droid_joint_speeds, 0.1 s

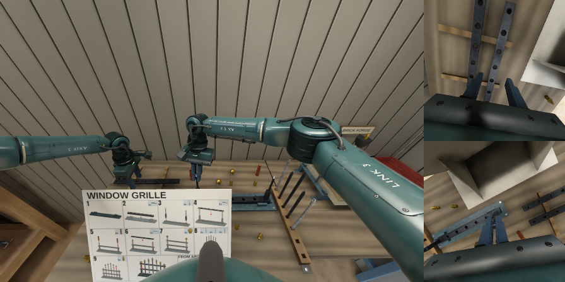R joints 88 1 -99 65 -73 84 -104, 458 56 184, -25 7 -97, 24 97 0, 7. L joints 95 49 -122 84 -84 63 -57, 501 326 111, -1 1 -100, -100 0 1, 49. Torso joints 492. Base. Camera 116 0 614, 80 0 -60, 0 -100 0

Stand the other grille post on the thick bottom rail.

[-0.08, -0.01, -0.05, -0.03, -0.05, -0.08, -0.02, 1.00, 0.00, 0.00, 0.00, 0.01, 0.00, 0.00, 0.00, 0.56, 0.000, 0.000, 0.000, 0.00]
